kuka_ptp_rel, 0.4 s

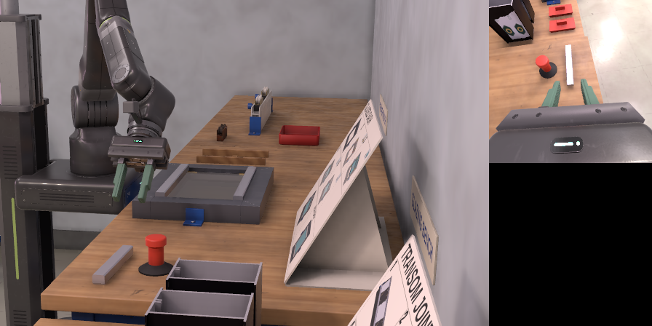R joints 63 44 73 135 -29 63, 338 -622 108, -3 -71 -70, -100 4 0, 40. Torso joints 413. Base. Camera 731 -1943 495, -13 96 -23, 99 13 1

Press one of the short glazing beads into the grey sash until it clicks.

PTP_REL {A1 3.23, A2 8.49, A3 -12.27, A4 5.74, A5 -1.08, A6 -8.20}
